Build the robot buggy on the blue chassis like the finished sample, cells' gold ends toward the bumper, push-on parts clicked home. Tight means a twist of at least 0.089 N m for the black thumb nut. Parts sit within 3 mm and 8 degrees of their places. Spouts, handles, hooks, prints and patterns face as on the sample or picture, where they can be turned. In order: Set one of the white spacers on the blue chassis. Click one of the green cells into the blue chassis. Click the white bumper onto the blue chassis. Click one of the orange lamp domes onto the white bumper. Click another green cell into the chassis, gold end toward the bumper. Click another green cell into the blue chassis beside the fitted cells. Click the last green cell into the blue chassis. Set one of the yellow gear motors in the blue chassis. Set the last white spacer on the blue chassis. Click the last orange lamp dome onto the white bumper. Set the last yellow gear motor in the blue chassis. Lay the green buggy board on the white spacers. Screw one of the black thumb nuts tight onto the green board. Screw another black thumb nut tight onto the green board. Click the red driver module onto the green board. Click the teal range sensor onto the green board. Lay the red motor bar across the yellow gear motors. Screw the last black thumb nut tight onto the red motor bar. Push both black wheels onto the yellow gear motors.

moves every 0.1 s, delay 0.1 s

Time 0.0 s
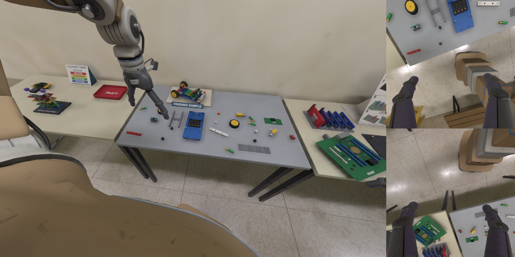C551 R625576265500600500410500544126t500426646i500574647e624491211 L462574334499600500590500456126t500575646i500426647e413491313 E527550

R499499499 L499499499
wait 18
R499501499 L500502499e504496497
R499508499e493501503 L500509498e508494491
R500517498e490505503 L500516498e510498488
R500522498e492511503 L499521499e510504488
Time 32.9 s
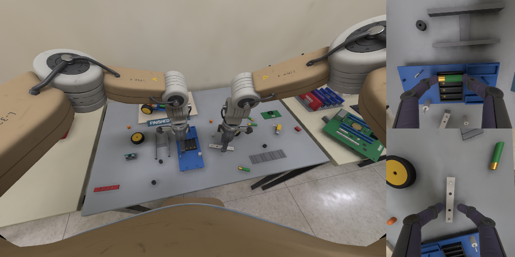C555 R535629321500600499485499401026t500478646i500521646e574523304 L488628321499600499480501598043t500529646i500470646e445534302 E500554

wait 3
Lt500488497i500518495
Lt500496499i500506499
Lt500501500i500499500
Lt500503500i500497500
Lt500503500i500497500
hold
Lt500502500
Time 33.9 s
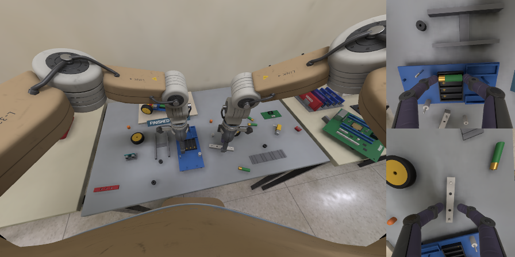C555 R535629321500600499485499401026t500478646i500521646e574523304 L487628321499600499480501598049t500533646i500467646e445534302 E500554

Lt500502500
hold
L500498498
hold
L499497499
L499495499
L500493499
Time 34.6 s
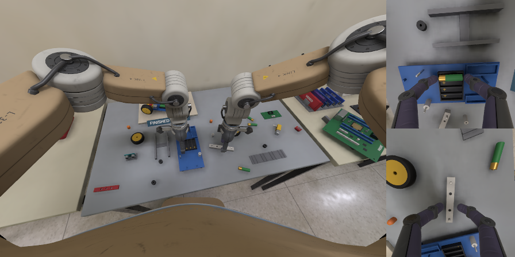C555 R535629321500600499485499401026t500478646i500521646e574523304 L487627321499600499480500598052t500535646i500466646e444534302 E500554

L500491498
L500489498
L500490498e502491500
L500493499
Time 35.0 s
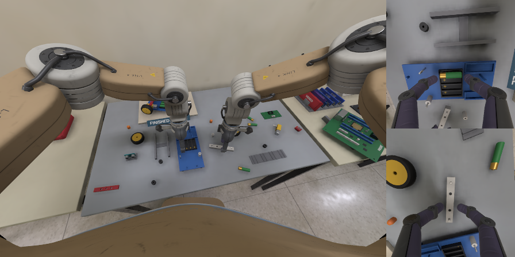C555 R535629321500600499485499401026t500478646i500521646e574523304 L488624321499600499480500598052t500535646i500466646e444532302 E500554

hold
hold
Lt500494500i500505500
Lt500488500i500511500
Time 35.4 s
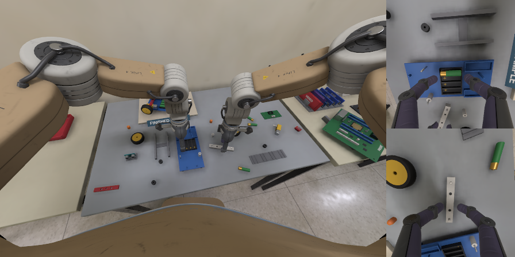C555 R535629321500600499485499401026t500478646i500521646e574523304 L488623321499600499480501598052t500535646i500466646e444530302 E500554

Lt500488500i500511500
Lt500499500i500502500
Lt500495498i500509498
Lt500498500i500502500
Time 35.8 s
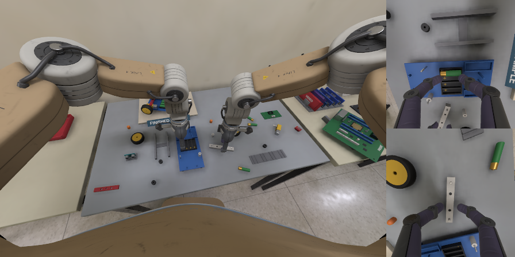C555 R535629321500600499485499401026t500478646i500521646e574523304 L488623321499600499480501598034t500525646i500475646e444530302 E500554

Lt500492499i500510498
Lt500488497i500515495
Lt500499500i500502500
Lt500504502i500495503
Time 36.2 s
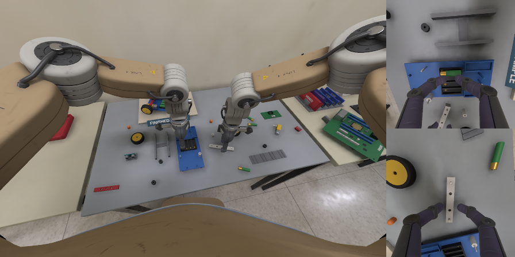C555 R535629321500600499485499401026t500478646i500521646e574523304 L488623321499600499480501598011t500515644i500487643e444530302 E500554

hold
Li500495502
Lt500501500
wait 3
L498499499
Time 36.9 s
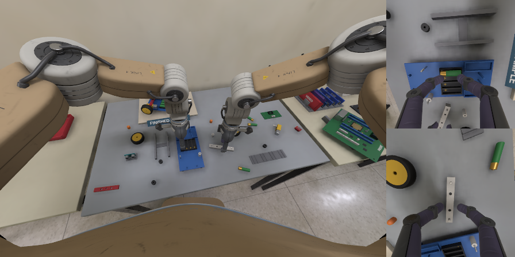C555 R535629321500600499485499401026t500478646i500521646e574523304 L488623321499600499480501598025t500521646i500479647e444530302 E500554

L498501499
L498503499
L499503499
L499504499
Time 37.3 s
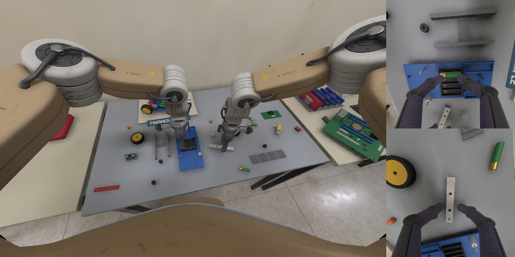C555 R535629321500600499485499401026t500478646i500521646e574523304 L487624321499600499480501598025t500521646i500479647e444531302 E500554

L500504498
L499504498
L499506498
L499508499
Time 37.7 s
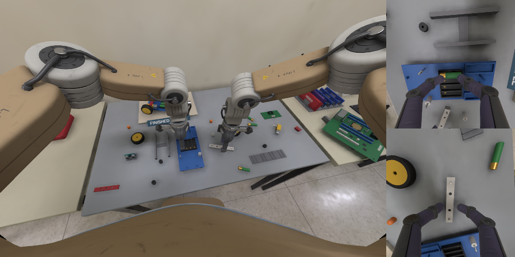C555 R535629321500600500485499401026t500478646i500521646e574523304 L487625321500600499480500598025t500521646i500480646e444532302 E500554

L499508499
L499499499i500499501
Lt500495499i500507499
Lt500494498i500508498
